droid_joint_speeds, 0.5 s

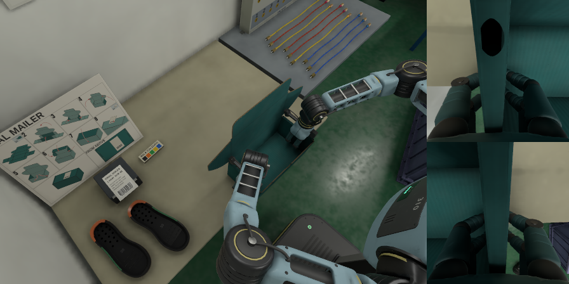R joints 74 40 -93 103 -105 80 -24, 447 -135 836, 0 0 -100, -3 -100 0, 7, tips 19 -12 132, 19 11 131, -19 11 131, -19 -12 132. L joints 100 34 -124 101 -87 61 -28, 456 148 834, 0 1 -100, -3 -100 -1, 4, tips 19 8 131, 19 -12 131, -19 -12 131, -19 8 130. Torso joints 691. Base. Camera 325 432 1722, 35 -33 -88, -70 -72 -1

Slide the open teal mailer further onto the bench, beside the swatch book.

[0.03, -0.08, 0.04, -0.22, 0.06, 0.02, -0.19, 1.00, 0.000, 0.029, -0.013, 0.000, -0.032, -0.018, 0.000, -0.032, -0.018, 0.000, 0.033, -0.020, -0.03, -0.07, 0.06, -0.18, 0.09, 0.04, -0.08, 1.00, 0.000, 0.000, 0.000, 0.000, 0.000, 0.000, 0.000, 0.000, 0.000, 0.000, 0.000, 0.000, 0.000, 0.000, 0.000, 0.000]
